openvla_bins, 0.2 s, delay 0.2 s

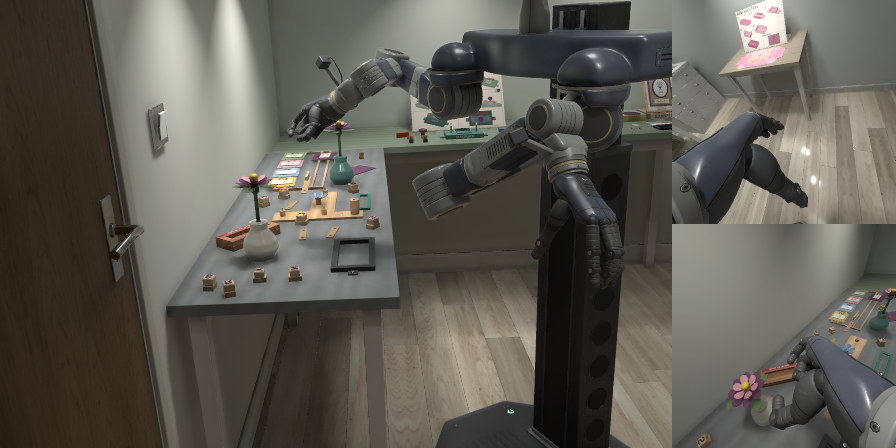R -103 -204 1601, -60 80 -2, -38 -27 88, 33, tips 15 13 109, 15 80 111, 7 43 74, -10 40 66, -22 39 59. L 349 62 1008, -21 96 21, -50 -29 82, 96, tips 15 12 123, 21 -106 124, 4 -106 125, -13 -107 122, -28 -104 102. Base. Camera 589, -6 -95 -32

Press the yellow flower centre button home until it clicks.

done
